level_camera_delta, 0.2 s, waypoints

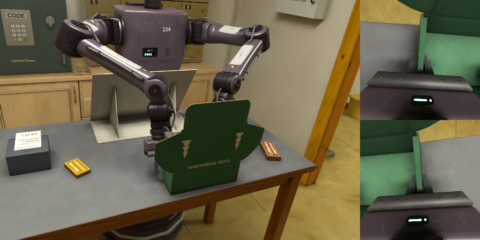R -2 570 742, 15 95 -29, -92 2 -40, 15. L 206 570 828, 11 94 -31, -93 -1 -38, 15. Base. Camera 593, 4 44 90, 100 -8 0

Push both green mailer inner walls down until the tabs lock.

R501520498494500498499 L499520498494499497500 B500500500
